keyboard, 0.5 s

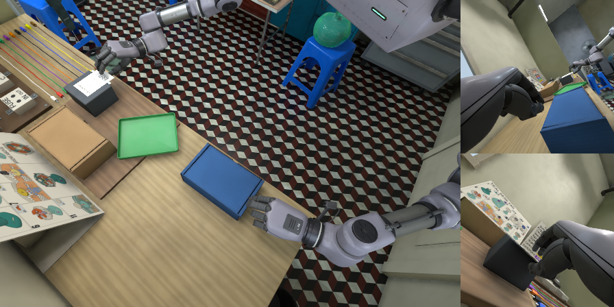R -414 614 626, -69 54 -48, -34 -83 -44, 25, tips 15 28 124, 22 68 126, 5 67 126, -11 40 66, -27 37 60. L 94 568 143, -61 69 38, 68 70 -19, 0, tips 15 -41 123, 21 -51 125, 5 -49 124, -12 -41 60, -27 -39 55. Base. Camera 1506, 5 89 45, 100 -6 0

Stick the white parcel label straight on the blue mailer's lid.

R> a3 s4 z2 L> thumb 1 0 1
